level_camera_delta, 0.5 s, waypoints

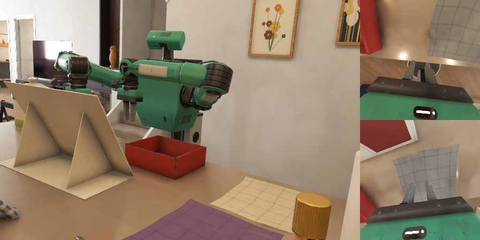R -392 253 1170, 0 100 0, -78 0 63, 28. L -197 252 1224, 0 100 -1, -77 1 63, 27. Base. Camera 1286, 1 20 98, 100 -6 0

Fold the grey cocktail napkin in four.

R501500500500500500500 L500500500500500500500 B508438510
